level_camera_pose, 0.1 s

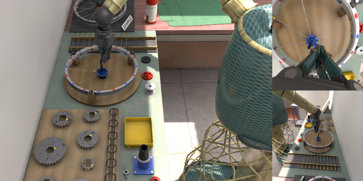R -154 973 1176, -3 100 -7, 90 -1 -44, 1. Base. Camera 1130, 0 72 70, 100 0 0
R462743544497600493590499456001 B500500500

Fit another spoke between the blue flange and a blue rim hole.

R459749537499600492598500482000
